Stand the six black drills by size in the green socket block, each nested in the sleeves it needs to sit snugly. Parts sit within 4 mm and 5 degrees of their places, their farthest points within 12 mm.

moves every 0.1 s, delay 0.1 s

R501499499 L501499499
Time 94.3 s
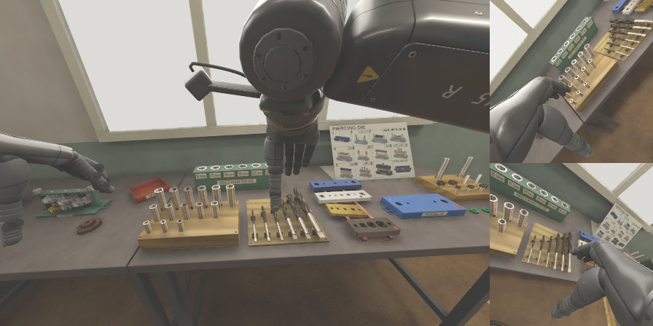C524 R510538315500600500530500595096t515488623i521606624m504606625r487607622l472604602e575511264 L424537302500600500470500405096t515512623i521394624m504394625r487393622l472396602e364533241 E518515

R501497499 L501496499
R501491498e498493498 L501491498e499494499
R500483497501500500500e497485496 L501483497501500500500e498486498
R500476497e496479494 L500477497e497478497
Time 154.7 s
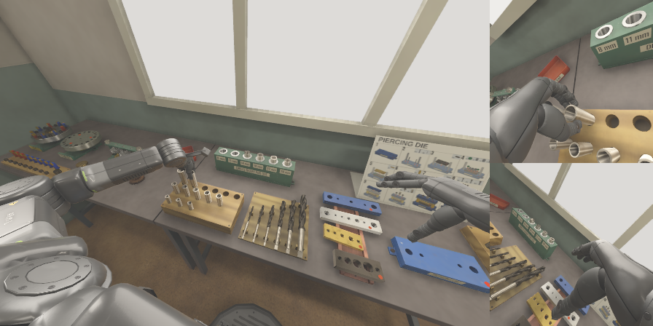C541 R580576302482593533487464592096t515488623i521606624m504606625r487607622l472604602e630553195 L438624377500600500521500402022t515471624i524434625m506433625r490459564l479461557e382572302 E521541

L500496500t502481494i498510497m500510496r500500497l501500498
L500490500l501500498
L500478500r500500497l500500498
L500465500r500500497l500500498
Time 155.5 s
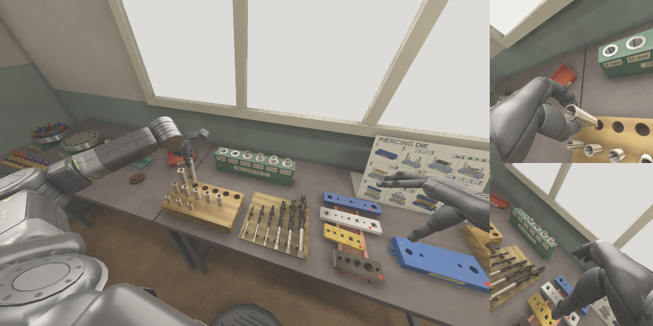C541 R580576302482593533487464592096t515488623i521606624m504606625r487607622l472604602e630553195 L441603380500600500521500402022t516471624i524434625m506434625r491459557l479460553e385568307 E521541

L536470531t501482494m500510497r499499499l500499499
L540479535
L541486536
L542489536r500499499l500499499
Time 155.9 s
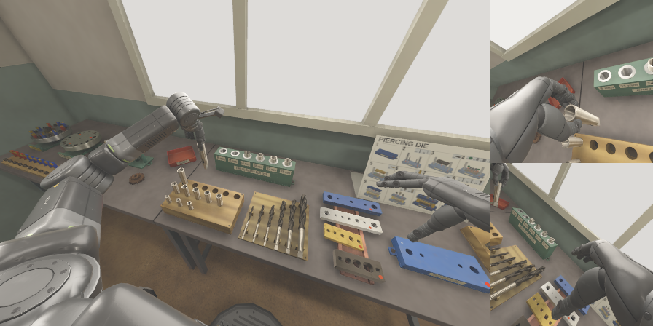C541 R580576302482593533487464592096t515488623i521606624m504606625r487607622l472604602e629553195 L455594393500600499521499402022t516471624i524434625m506434625r490458557l478459552e402571321 E521541

L542492536
L543495536
L539497534e548490519
L534498530502500500500
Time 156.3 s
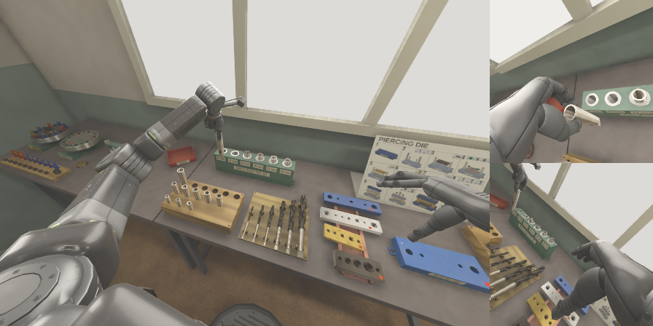C541 R580576302482593533487464592096t515488623i521606624m504606625r487607622l472604602e629553195 L472592407500600499520499402022t516471624i524434625m506434625r490457556l478458551e423569331 E521541

L527498525
L521500519
L515502514
L511503510
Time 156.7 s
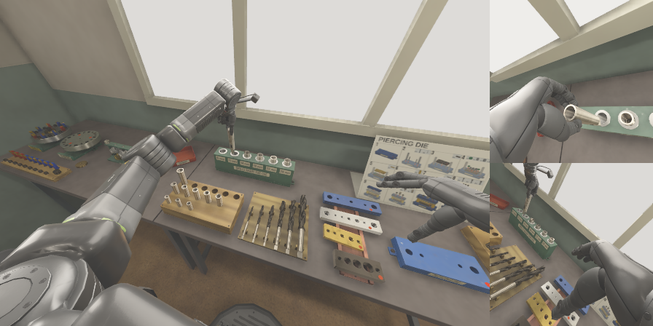C541 R580577302482593533487464592096t515488623i521606624m504606625r487607622l472604602e629553194 L482593416500600500520500402022t516471624i524434625m506434625r490457556l478458551e436566334 E521541

L506503506t500482495
hold
hold
hold
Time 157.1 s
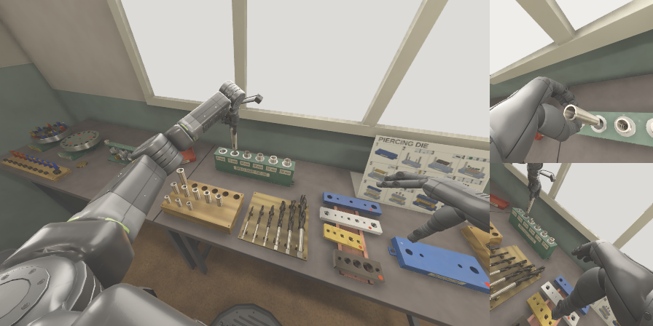C541 R580577302482593533487464592096t515488623i521606624m504606625r487607622l472604602e629553194 L483594418500600500521500402022t515471624i524435625m506434625r490457556l478458551e439566334 E521541

hold
hold
hold
L499497498
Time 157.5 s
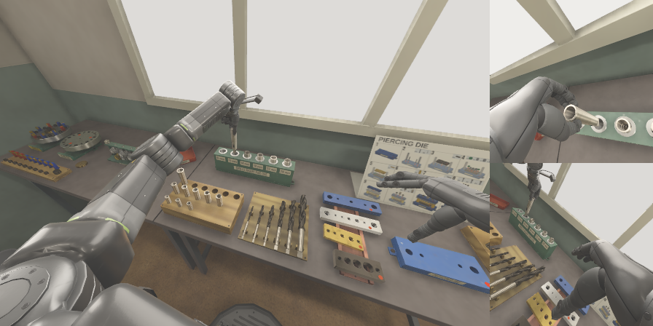C541 R580577302482593533487464592096t515488623i521606624m504606625r487607622l472604602e629553194 L483594418500600500521500402022t515471624i524435625m506434625r490457556l478458551e438566334 E521541

hold
hold
L499498499
hold
